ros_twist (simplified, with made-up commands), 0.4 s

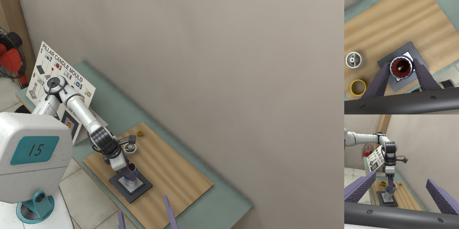R 345 -122 329, 24 97 -10, 95 -21 24, 128. L 417 149 109, 35 -5 -93, -14 -99 0, 57. Camera 126 -575 1291, 36 57 -74, 88 -47 6

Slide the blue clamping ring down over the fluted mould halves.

right_twist: {linear: {x: 0.000, y: 0.000, z: 0.000}, angular: {x: 0.00, y: 0.00, z: 0.00}}
right_gripper: {position: 0.128}
left_twist: {linear: {x: 0.000, y: 0.000, z: -0.079}, angular: {x: 0.00, y: 0.00, z: 0.00}}
left_gripper: {position: 0.052}
